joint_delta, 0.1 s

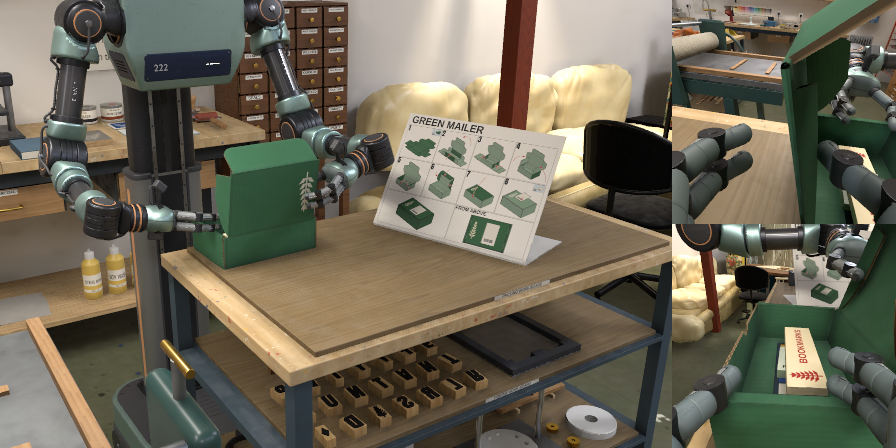R joints -2 15 86 94 -89 -12, 405 -103 98, 1 98 -20, 99 2 12, 65, tips 0 -42 146, 12 41 147, -12 40 146. L joints 18 7 77 81 -87 8, 539 68 157, 10 -96 -28, -99 -11 2, 48, tips 0 33 146, 12 -32 147, -12 -32 147. Torso joints 841. Base. Camera 1845 -741 636, -78 53 -33, 57 82 0

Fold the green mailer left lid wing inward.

R498499486495504486499t500499500i500499500m500497500 L451520566519501520498t500497499i500500500m500500500 T499 B500500500
